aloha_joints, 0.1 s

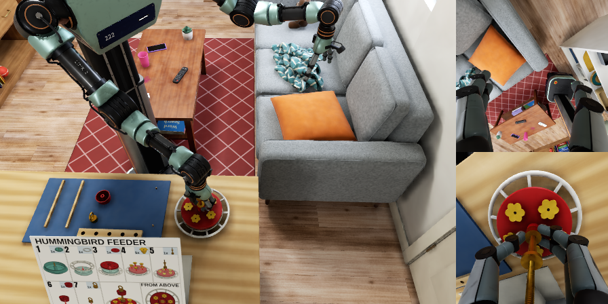R joints 35 -7 50 -6 -87 -13, 592 -181 82, -4 0 -100, 95 31 -4, 18, tips 0 -18 145, 12 17 146, -12 17 146. L joints 45 31 59 23 -106 74, 598 486 276, 0 0 -100, 0 -100 0, 126, tips 0 75 145, 12 -74 147, -12 -74 147. Torso joints 932. Base. Camera 1045 -491 1111, -42 43 -80, 74 67 -3
[0.778, 0.533, 1.028, 0.396, -1.848, 1.299, 1.00, 0.000, 0.075, 0.145, 0.012, -0.074, 0.147, -0.012, -0.074, 0.147, 0.606, -0.122, 0.875, -0.107, -1.515, -0.233, 0.14, 0.000, -0.018, 0.145, 0.012, 0.017, 0.146, -0.012, 0.017, 0.146, 0.932, 0.000, 0.000, 0.000]

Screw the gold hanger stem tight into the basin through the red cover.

[0.779, 0.533, 1.026, 0.396, -1.847, 1.299, 1.00, 0.000, 0.075, 0.145, 0.012, -0.074, 0.147, -0.012, -0.074, 0.147, 0.605, -0.125, 0.877, -0.107, -1.516, 0.221, 0.02, 0.000, -0.001, 0.138, 0.012, 0.006, 0.142, -0.012, 0.006, 0.142, 0.932, 0.000, 0.000, 0.000]
